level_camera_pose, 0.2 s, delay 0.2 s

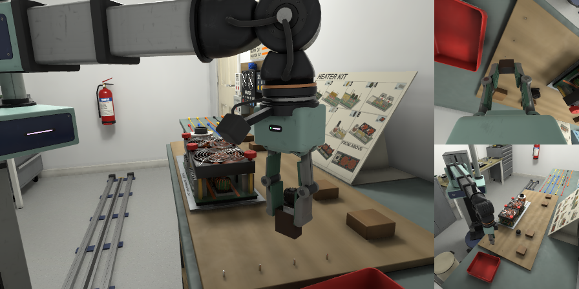R 88 175 354, 2 100 -1, -66 2 75, 31. Base. Camera 276, -1 24 97, 100 3 0
R522544338502600499434502575031 B500500500

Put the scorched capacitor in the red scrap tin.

R539541313500600500462500593019
